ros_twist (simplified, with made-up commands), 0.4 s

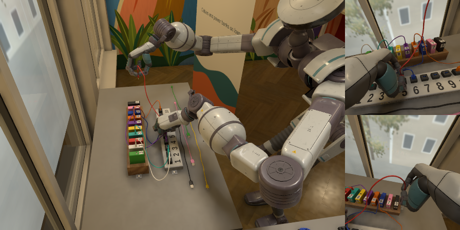R 806 -196 241, 12 36 -93, 98 -16 6, 0, tips 22 47 134, 27 67 137, 9 56 79. L 707 18 57, 12 -35 -93, -98 -16 -6, 0, tips 24 -45 133, 28 -67 136, 9 -56 78. Base. Camera 811 942 880, -12 -78 -61, -99 15 0

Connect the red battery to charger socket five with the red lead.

right_twist: {linear: {x: 0.000, y: 0.000, z: 0.000}, angular: {x: 0.00, y: 0.00, z: 0.00}}
right_gripper: {position: 0.000}
right_thumb: {thumb_x: 0.000, thumb_y: 0.000, thumb_z: 0.000}
right_index: {index_x: 0.000, index_y: 0.000, index_z: 0.000}
right_middle: {middle_x: 0.000, middle_y: 0.000, middle_z: 0.000}
left_twist: {linear: {x: 0.000, y: 0.002, z: -0.012}, angular: {x: 0.00, y: 0.00, z: 0.00}}
left_gripper: {position: 0.000}
left_thumb: {thumb_x: 0.000, thumb_y: -0.003, thumb_z: -0.002}
left_index: {index_x: 0.000, index_y: 0.003, index_z: -0.002}
left_middle: {middle_x: 0.000, middle_y: 0.000, middle_z: 0.000}
cmd_vel: {linear: {x: 0.000, y: 0.000}, angular: {z: 0.000}}
